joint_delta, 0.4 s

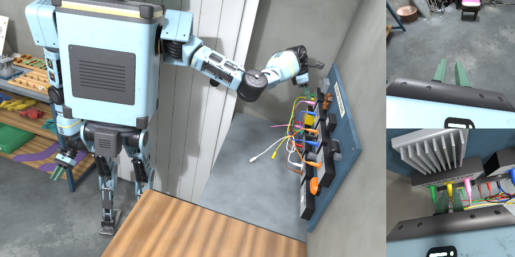R joints -46 60 76 86 41 -91 63, 101 -856 1064, -13 -53 -84, -98 22 1, 10. L joints 17 12 -117 24 93 -58 -2, -120 327 503, -80 25 -55, 42 89 -20, 22. Torso joints 513. Base. Camera -1047 -377 1598, 82 2 -58, 10 -99 11

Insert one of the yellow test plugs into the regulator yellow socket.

R505513495449499532476490 L504505496516496500514500 B500500500
